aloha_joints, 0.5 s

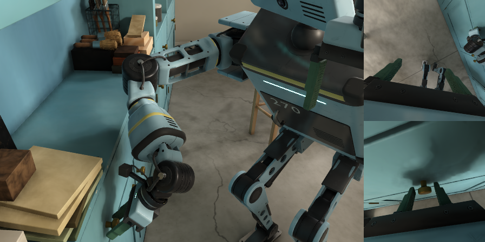R joints 128 17 -112 90 47 -89 128, 657 -157 34, 52 -45 -72, -70 -71 -6, 48. L joints 166 42 -81 99 122 -116 66, 470 217 434, 0 0 -100, 0 -100 0, 110. Torso joints 149. Camera 886 332 645, -58 -63 -52, -74 67 1
[2.899, 0.737, -1.412, 1.722, 2.135, -2.018, 1.152, 1.00, 2.240, 0.305, -1.958, 1.570, 0.823, -1.550, 2.243, 0.44, 0.149]

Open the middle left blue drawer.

[2.899, 0.737, -1.412, 1.721, 2.136, -2.018, 1.152, 1.00, 2.231, 0.306, -1.961, 1.555, 0.815, -1.535, 2.236, 0.04, 0.149]
